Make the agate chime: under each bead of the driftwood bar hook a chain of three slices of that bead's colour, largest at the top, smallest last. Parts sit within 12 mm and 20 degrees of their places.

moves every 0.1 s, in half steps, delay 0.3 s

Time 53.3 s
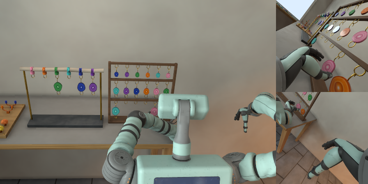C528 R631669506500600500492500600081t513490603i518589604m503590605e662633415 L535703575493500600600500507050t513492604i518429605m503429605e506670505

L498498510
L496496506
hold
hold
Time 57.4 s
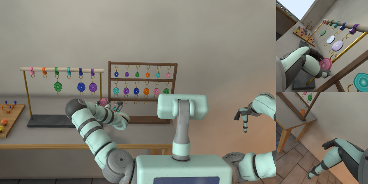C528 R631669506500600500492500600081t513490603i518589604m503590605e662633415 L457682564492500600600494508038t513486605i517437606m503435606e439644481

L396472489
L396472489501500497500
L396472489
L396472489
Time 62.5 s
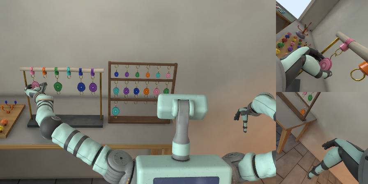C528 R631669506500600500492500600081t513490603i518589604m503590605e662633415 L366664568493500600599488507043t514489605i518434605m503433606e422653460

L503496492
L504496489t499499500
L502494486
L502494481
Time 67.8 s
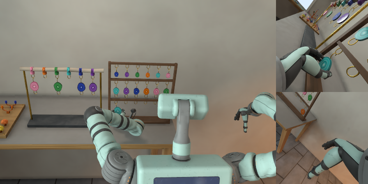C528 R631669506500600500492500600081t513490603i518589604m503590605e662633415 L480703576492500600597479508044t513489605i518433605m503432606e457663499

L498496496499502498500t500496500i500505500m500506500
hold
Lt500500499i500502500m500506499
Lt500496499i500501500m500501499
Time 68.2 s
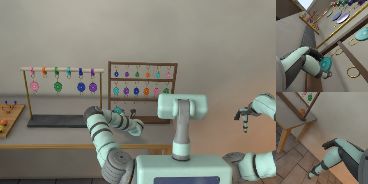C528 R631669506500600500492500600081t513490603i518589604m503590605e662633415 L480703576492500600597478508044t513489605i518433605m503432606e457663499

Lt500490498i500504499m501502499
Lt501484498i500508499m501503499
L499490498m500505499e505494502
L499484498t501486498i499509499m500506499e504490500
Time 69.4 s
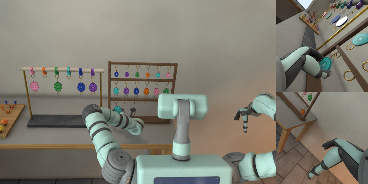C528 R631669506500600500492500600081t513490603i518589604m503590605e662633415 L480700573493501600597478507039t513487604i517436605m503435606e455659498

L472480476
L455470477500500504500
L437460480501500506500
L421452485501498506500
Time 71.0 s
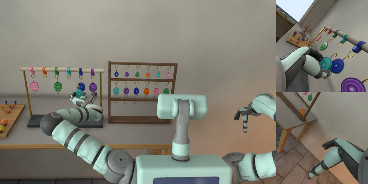C528 R631669506500600500492500600081t513490603i518589604m503590605e662633415 L425668562493501600600496507039t513487604i517436605m503435606e423648459

L475482512501500502500
L486488513t500486498i501509498
L495494509
hold
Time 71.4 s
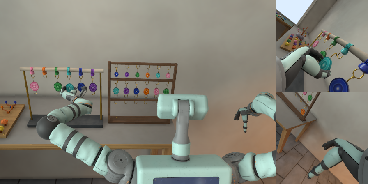C528 R631669506500600500492500600081t513490603i518589604m503590605e662633415 L414662564493500600600499507039t513487604i517436605m503435606e421648454

L503496496
hold
L501496497
hold
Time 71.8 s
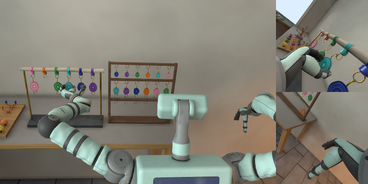C528 R631669506500600500492500600081t513490603i518589604m503590605e662633415 L413661566493500600600499507039t512487604i519436605m504435606e422648455

hold
L502496499
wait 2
L498498505e508490512
L497498513499500503500t502485498i499508499e510492520
L498496514
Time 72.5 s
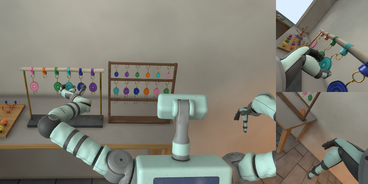C528 R631669506500600500492500600081t513490603i518589604m503590605e662633415 L413661566493500600600499507039t512487604i519436605m504435606e422648455

L498496514
L499498512
L500500509
L499506503
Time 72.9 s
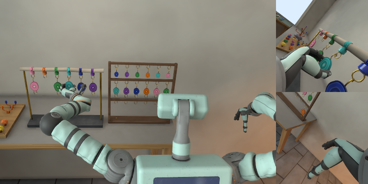C528 R631669506500600500492500600081t513490603i518589604m503590605e662633415 L412661569493500600600501507039t513487604i518436605m504435606e423647458

L500510500
L501508497
L501504497
L501500497
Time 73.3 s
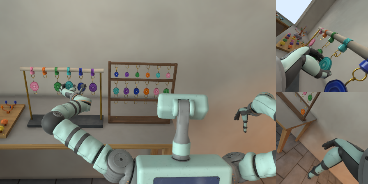C528 R631669506500600500492500600081t513490603i518589604m503590605e662633415 L412663571493500600600500507039t513487605i518436605m504435606e424647460

hold
hold
Lt501493499i500505499m500503499
Lt499500500i500501500m500501500
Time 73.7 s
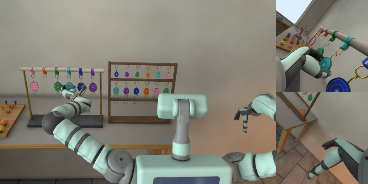C528 R631669506500600500492500600081t513490603i518589604m503590605e662633415 L412664571493500600600501507039t513487605i518436605m504435606e424647461

Lt500501500i500499500m500499500
Lt500501500i500498500m500498500
Lt500501500i500497500m500497500
Li500498500
L500496496
L501496493
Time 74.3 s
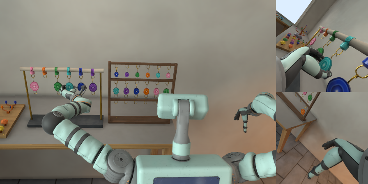C528 R631669506500600500492500600081t513490603i518589604m503590605e662633415 L412664571493500600600501507043t513489605i518434605m503433606e424647461

L503496492
L501496488
L501496484
L503496479t500499500
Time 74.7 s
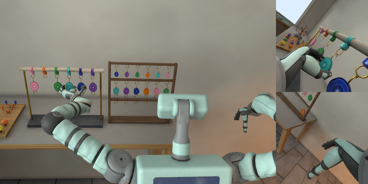C528 R631669506500600500492500600081t513490603i518589604m503590605e662633415 L412664570493500600600501507045t513490605i518433605m503432606e424647460

L507498474
L512500470
L526502472
L545506478
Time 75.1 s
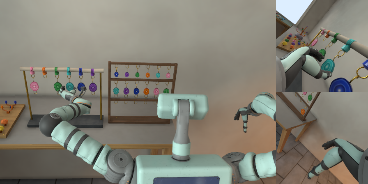C528 R631669506500600500492500600081t513490603i518589604m503590605e662633415 L413664567493500600600501507044t513489605i518433605m503432606e423648457

L567512487499500503500
L587516495500500504500e522488545
L598518501
L601518506499500503500
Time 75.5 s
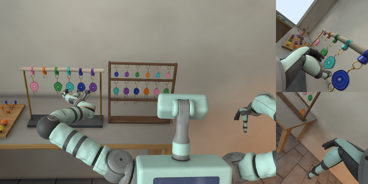C528 R631669506500600500492500600081t513490603i518589604m503590605e662633415 L420666562493500600600501507044t513489605i518433605m503432606e421648454

L601520506500500504500
L600520504
L599520507499500503500e554502574
L599520507499500503500e561506575
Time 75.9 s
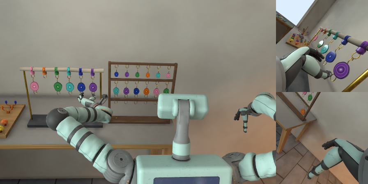C528 R631669506500600500492500600081t513490603i518589604m503590605e662633415 L442671562493501600600504507044t513489605i518433605m503432606e427646465

L598520505500500504500e564512571
L598518505
L600518504501500502500
L598520505500500504500
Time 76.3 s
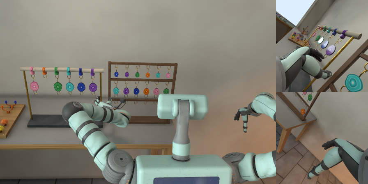C528 R631669506500600500492500600081t513490603i518589604m503590605e662633415 L464676564492501600600506508044t513489605i518433605m503432606e438647481

L598520505
L598520505e594508545
L600520504499502503500e615480535
L599518502500500504500e632472524
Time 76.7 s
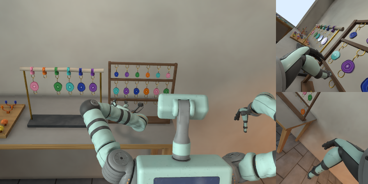C528 R631669506500600500492500600081t513490603i518589604m503590605e662633415 L487681566492500600599509508044t513489605i518433605m503432606e454652495

L599518502500500504500e628488515
L597520503e615506508
L596520504499500503500e604520502
L597520503e592540501
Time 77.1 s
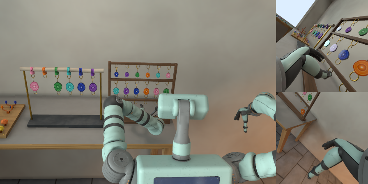C528 R631669506500600500492500600081t513490603i518589604m503590605e662633414 L509686568492500600599511508044t513489605i518433605m503432606e479649503

L594518505499502503500
L585516509499502503500
L571514512
L554510516501502502500
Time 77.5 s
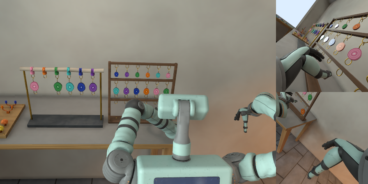C528 R631669506500600500492500600081t513490603i518589604m503590605e662633415 L531691569492500600599513508044t513489605i518433605m503432606e503653503

L534506519e523554497
L516502519499502503500e509544500
L503498521e503534501
L496496524e504528500
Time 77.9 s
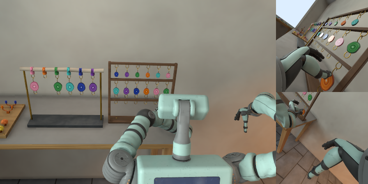C528 R631669506500600500492500600081t513490603i518589604m503590605e662633415 L546694573492500600599515508044t513489605i518433605m503432606e516665502

L494498523e508520498
L495498518e507518496
L496502511e504522498
L496506502e502520499
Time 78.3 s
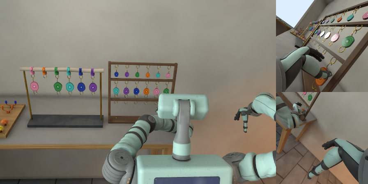C528 R631669506500600500492500600081t513490603i518589604m503590605e662633415 L548695579492500600598516508044t513489605i518433605m503432606e518672502

L496514497t500501500e504522498
L496520497e507522496
L497524495
L497524495
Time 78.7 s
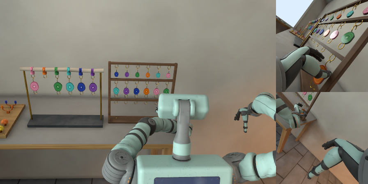C528 R631669506500600500492500600081t513490603i518589604m503590605e662633415 L548697581493500600598516507043t513488605i518433605m503432606e518676502

L498516496
hold
hold
Lt500502500
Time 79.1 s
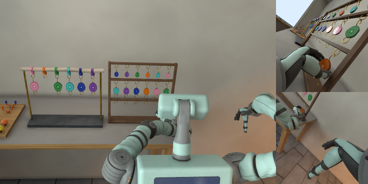C528 R631669506500600500492500600081t513490603i518589604m503590605e662633415 L548703581493500600598516507043t513488605i518433605m503432606e519680501

hold
hold
L496498495t499502500
L493496495
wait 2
Lt500499500
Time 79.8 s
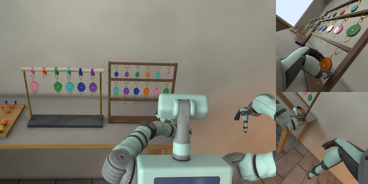C528 R631669506500600500492500600081t513490603i518589604m503590605e662633415 L547703581493500600598516507044t513489605i518433605m503432606e520681501

hold
Lt500497500i500503500m500503500
Lt500495500i500505500m500506500
L498498496501500497500t500495500
Lt501500500i499500500m500506500
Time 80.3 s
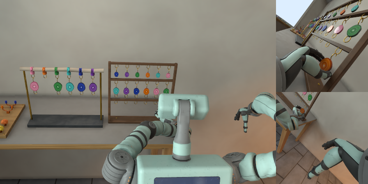C528 R631669506500600500492500600081t513490603i518589604m503590605e662633415 L547703581493500600598516507044t512489605i518433605m503432606e519680501

Lt500495499i499502499m500501499
L496496495t500489498i499506499m500502498
L496494495t500486498i500507499m500502499
L496490497m500504499
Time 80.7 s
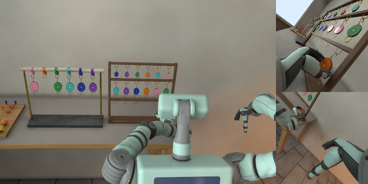C528 R631669506500600500492500600081t513490603i518589604m503590605e662633415 L547703581493500600599515507040t513489605i518435605m503437606e519681501

L498484496i500508499m500505499
L498480492
L497482490t501488498
L497488486t501487498
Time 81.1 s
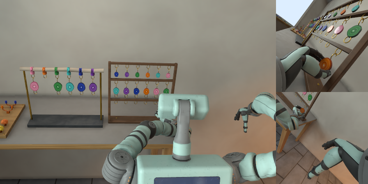C528 R631669506500600500492500600081t513490603i518589604m503590605e662633415 L547702581493500600599515507038t512486604i518436605m503435605e519680501

L497492481i500508499
L500496478i500509499
L498496474t501486498
L491494473
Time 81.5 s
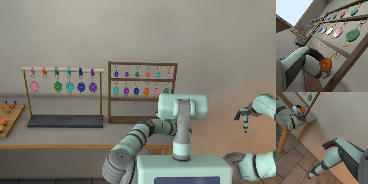C528 R631669506500600500492500600081t513490603i518589604m503590605e662633415 L547700579493500600599515507038t512486604i518436605m503436605e517678502

L481492471
L462488472
L443484475e449464514
L419478480501498497500e449428510
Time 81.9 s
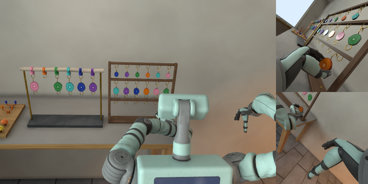C528 R631669506500600500492500600081t513490603i518589604m503590605e662633415 L547700574493500600599515507038t512486604i518436605m503436605e514677503

L400472482e447408501
L393472486500498496500e447408493
L390472489e438424488
L390472489500498496500
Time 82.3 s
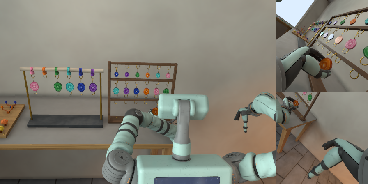C528 R631669506500600500492500600081t513490603i518589604m503590605e662633415 L532696570493500600599514507038t512486604i518436605m503436605e502667506

L390472489
L391472491501498497500
L391472491501498497500
L393472490501498497500e397492468
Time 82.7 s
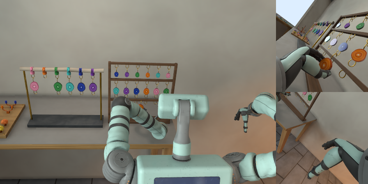C528 R631669506500600500492500600081t513490603i518589604m503590605e662633415 L509691567494500600599511506038t512486604i518436605m503436605e487650504

L393472490501498497500
L393472490500498496500
L394472488
L394472488501498497500e413504440
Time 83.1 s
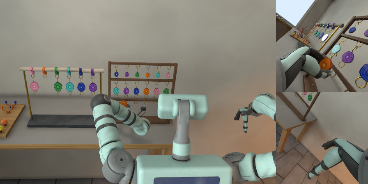C528 R631669506500600500492500600081t513490603i518589604m503590605e662633415 L485685566493500600599509507038t512486604i518436605m503436605e465645498

L395472489e418512438
L393474490501500497500e427512433
L395474489e433510428
L395472489501500497500e441518429
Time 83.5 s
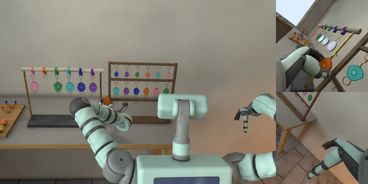C528 R631669506500600500492500600081t513490603i518589604m503590605e662633414 L461680564492500600599507508038t512486604i518436605m503436605e445644485

L395470489
L395472489501500497500
L396472489
L395472489501500497500t502486498i499509498
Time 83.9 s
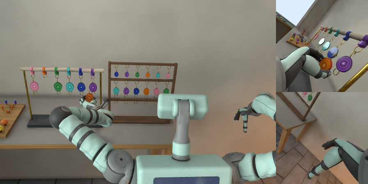C528 R631669506500600500492500600081t513490603i518589604m503590605e662633415 L437674562492500600600505508038t512486604i518436605m503436605e429646469

L395472489500500496500
L396472489
L397472490501498497500
L404474496503498496500
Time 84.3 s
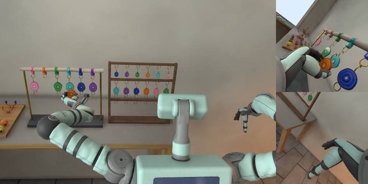C528 R631669506500600500492500600081t513490603i518589604m503590605e662633415 L414669561493500600600503507038t512486604i518436605m503436605e421649454

L415474499501500497500
L431478505501500497500
L449484510
L469488515
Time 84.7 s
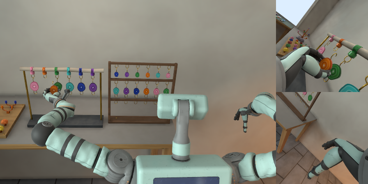C528 R631669506500600500492500600081t513490603i518589604m503590605e662633415 L391664560492500600600501508038t513486604i518436605m503436605e419651447

L487490515
L497494508
L501496502
hold
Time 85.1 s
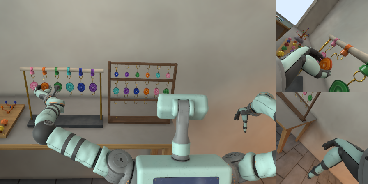C528 R631669506500600500492500600081t513490603i518589604m503590605e662633415 L381661562493500600600500507038t513486604i518436605m503436605e419651449

hold
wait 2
L505496497
L506496499
hold
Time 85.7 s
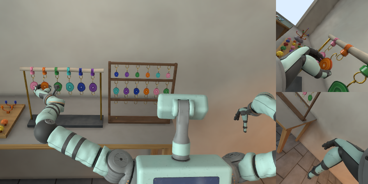C528 R631669506500600500492500600081t513490603i518589604m503590605e662633415 L380661563492500600600500508038t513486604i518436605m503436605e420651451

hold
L498496505
L497496513497502499500
L498496514
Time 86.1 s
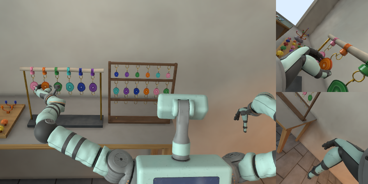C528 R631669506500600500492500600081t513490603i518589604m503590605e662633415 L381661564492500600600500508038t513486604i518436605m503436605e420651451

L501496515
L499496512
L502500508
L502506504
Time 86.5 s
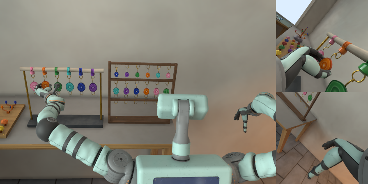C528 R631669506500600500492500600081t513490603i518589604m503590605e662633415 L380661567493501600600500507038t513486604i518436605m503436605e421650454

L500510500
L501508497
L501504497
hold
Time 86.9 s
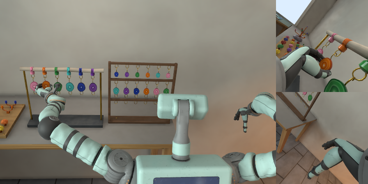C528 R631669506500600500492500600081t513490603i518589604m503590605e662633415 L380663569493501600600499507038t513486604i518436605m503436605e421650456

Lt500486498m501504500
hold
hold
Lt500493499i499504499m500502499
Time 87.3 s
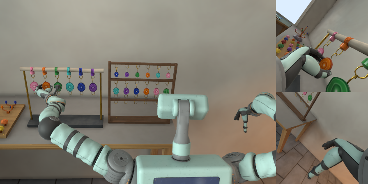C528 R631669506500600500492500600081t513490603i518589604m503590605e662633415 L380664569493501600600500507038t513487605i518436605m503436605e421651457

Lt501500500i499500500m499500500
Lt500501500i500499500m499499500
Lt500501500i500498500m500498500
Lt500502500i500498500m500497500
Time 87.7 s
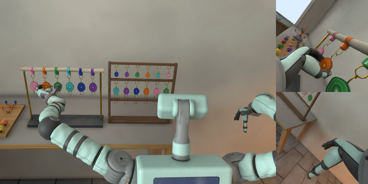C528 R631669506500600500492500600081t513490603i518589604m503590605e662633415 L380664569493501600600500507039t513487605i518436605m504436606e421651457

L503496496
Li500499500
L502494495t499500500
L502496490
